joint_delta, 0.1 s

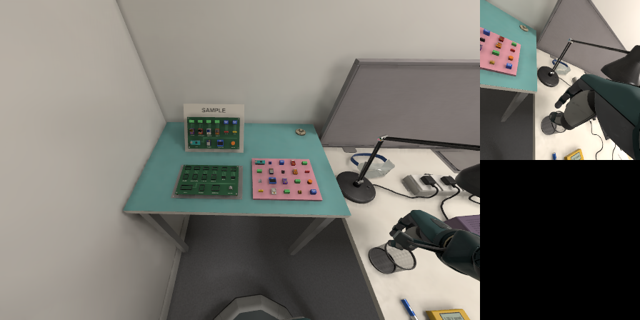R joints -48 -11 123 31 2, 337 328 172, -2 1 -100, 70 72 -1, 4, tips 15 33 123, 16 59 124, 6 44 73. Torso joints 477. Base. Head 83 49. Camera -51 250 605, 7 65 -76, 99 -11 0

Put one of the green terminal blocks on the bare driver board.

R426533483483511507t499496501i499506501m500500501 B500500500 E500500
